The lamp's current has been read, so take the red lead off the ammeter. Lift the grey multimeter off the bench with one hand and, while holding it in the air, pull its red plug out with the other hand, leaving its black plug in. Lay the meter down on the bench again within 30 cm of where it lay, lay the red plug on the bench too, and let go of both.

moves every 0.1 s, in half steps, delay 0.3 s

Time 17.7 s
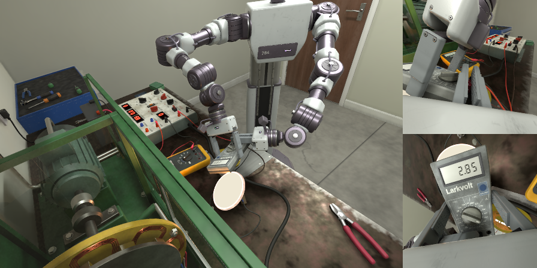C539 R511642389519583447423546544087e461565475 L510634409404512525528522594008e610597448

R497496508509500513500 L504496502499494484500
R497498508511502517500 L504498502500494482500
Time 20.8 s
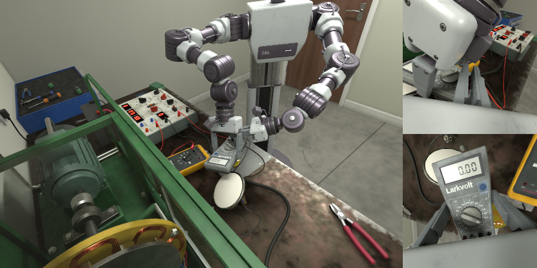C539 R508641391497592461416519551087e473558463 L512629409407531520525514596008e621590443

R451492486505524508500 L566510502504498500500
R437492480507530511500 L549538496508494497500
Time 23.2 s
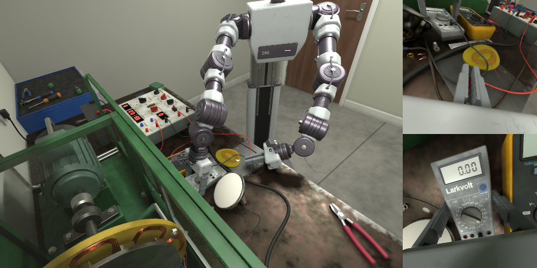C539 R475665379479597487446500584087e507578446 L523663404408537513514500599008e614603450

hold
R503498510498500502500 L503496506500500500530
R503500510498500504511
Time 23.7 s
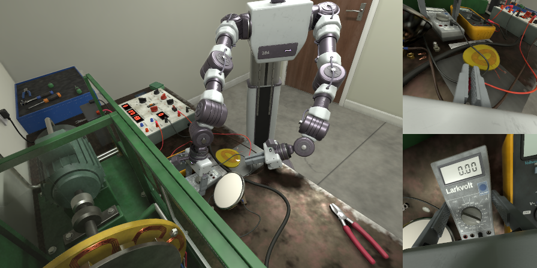C539 R476665379478597486446500584087e506577446 L524663403408537513514500599010e614603450

hold
R505494510
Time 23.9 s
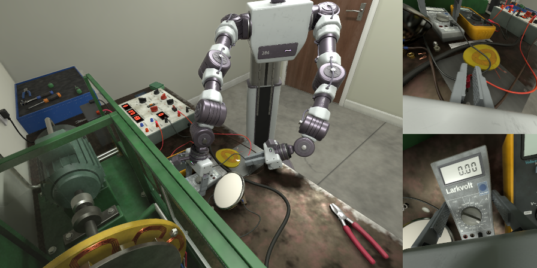C539 R475665379477596486446500584096e504577446 L523663403408537513514500599022e614603450

R505484510 L505494507500498496500
R503470510 L507488509499498490500
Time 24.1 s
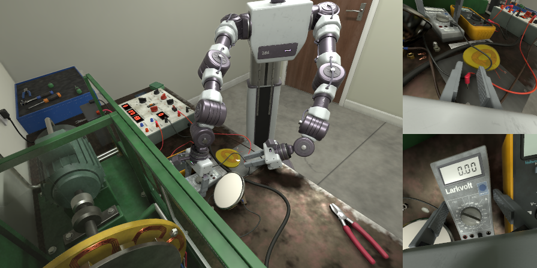C539 R475665379477596486446500584098e504577446 L523662403408537513514500599038e614603450

R503452508 L509478507498500482500
R503442510498500502500 L512468505496500478500
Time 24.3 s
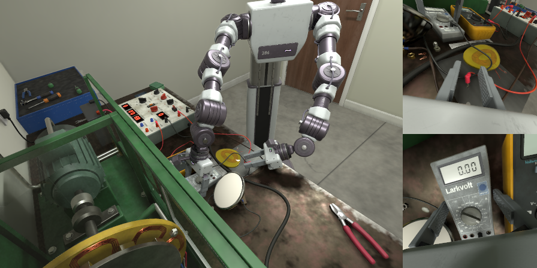C539 R476664379477596486446500584098e503576446 L523662403408538513514500599038e615603449

R507436511495500506500 L514458503497498472500
R509434513493500511500 L520452506497496470500
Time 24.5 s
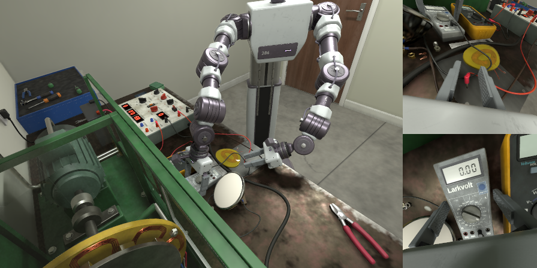C539 R475659379477596486447500585098e501573447 L524660403411545512513500599038e618601448

R517430512488500519500 L534438503497492468500
R521426512484500525500 L546428498499488468500
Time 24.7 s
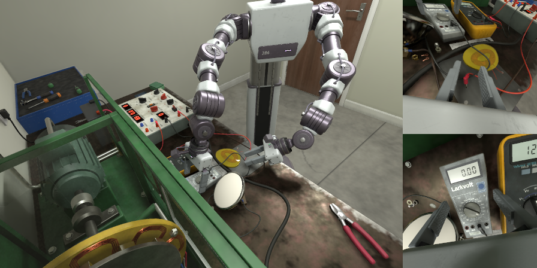C539 R476653379475596484446500584098e497568448 L525657403416553510512500599038e622597445

R523428510484500527500 L553426497498484472500
R519438508486500523500 L546436498498486476500
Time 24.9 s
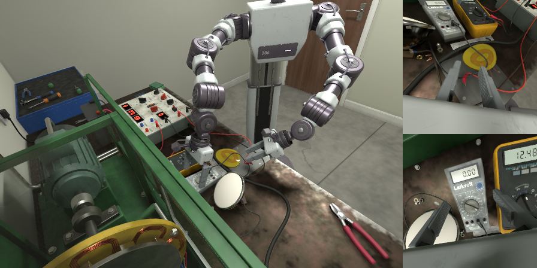C539 R477647380469593480447500585098e492562450 L528651403422562507509500600038e626591443

R513454507488500517500 L536452499500490482500
R510470505493500511500e512480497 L522468498499494486500
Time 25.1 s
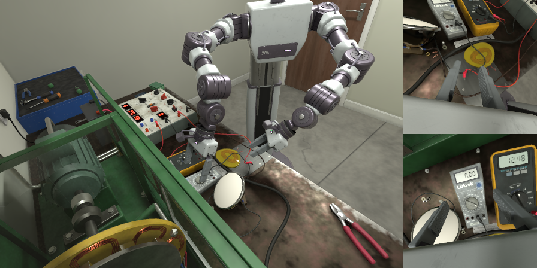C539 R479640381461589475447500585098e489558452 L533644403427569503504500600038e632585441

R504486504497500508500 L512484501501496492500
hold
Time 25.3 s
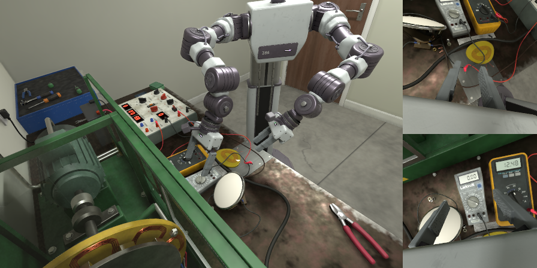C539 R480636381456585472446501584098e489555452 L536640402431573500501500600038e634580440

hold
hold
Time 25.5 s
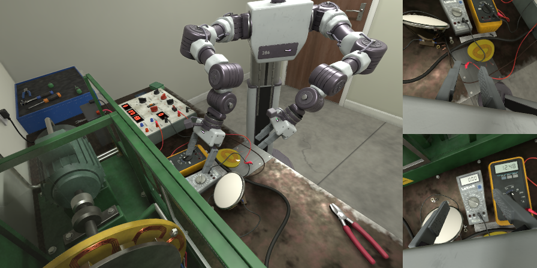C539 R480635381454584471446500584098e490553452 L537638402433574499499500600038e634578440

L502498504
hold
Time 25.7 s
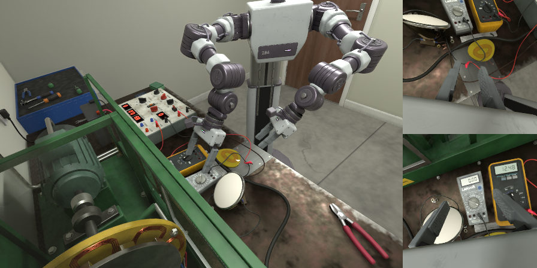C539 R480635381454584471447500584098e490553452 L537638402433574500499500600038e634578440

hold
R501498506
L500498502
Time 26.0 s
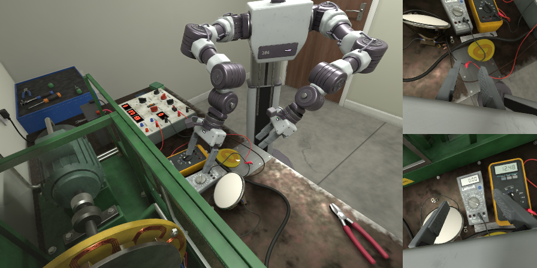C539 R481635381454584471446500584098e490553452 L537638402433574500499500600038e634578440

hold
R502496504
hold
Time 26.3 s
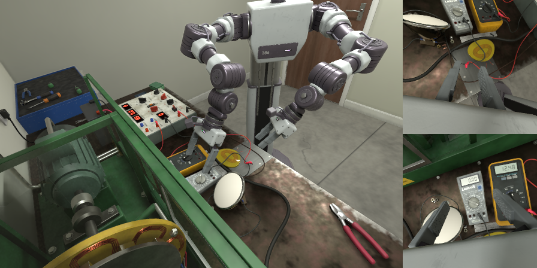C539 R480635381454584471446499584098e490553452 L537638402433574500499500600038e634578440

hold
hold
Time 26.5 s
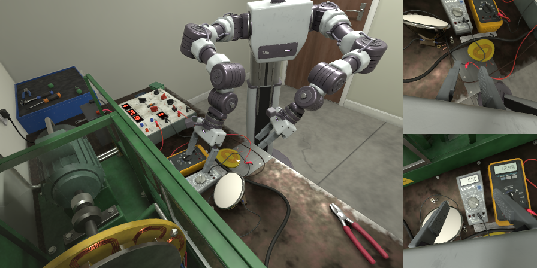C539 R480635381454584471446500584098e490553452 L537638402433574500499500600038e634578440

hold
hold
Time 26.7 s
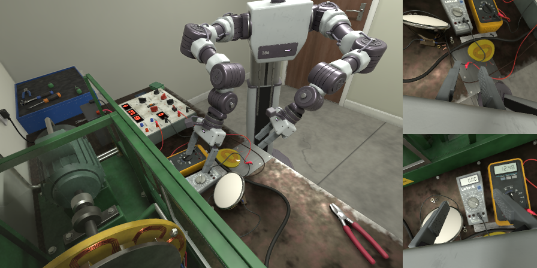C539 R480635381454584471446500584098e490553452 L537638402433574500499500600038e634578440

hold
hold
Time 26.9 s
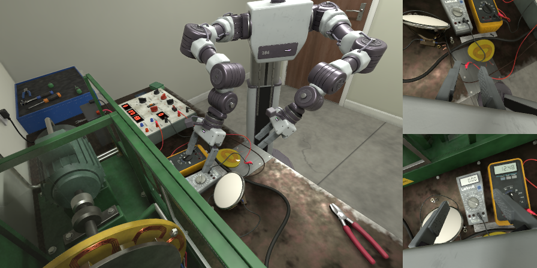C539 R480635381454584471446500584098e490553452 L537638402433574500499500600038e634578440

hold
hold
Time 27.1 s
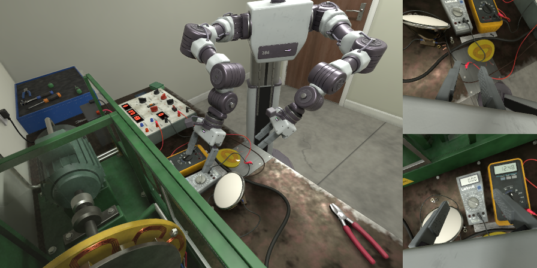C539 R480635381454584471446500584098e490553452 L537638402433574500499500600038e634578440

hold
hold
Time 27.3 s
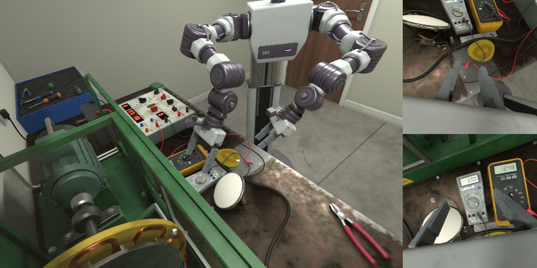C539 R480635381454584471446500584098e490553452 L537638402433574500499500600038e634578440

done
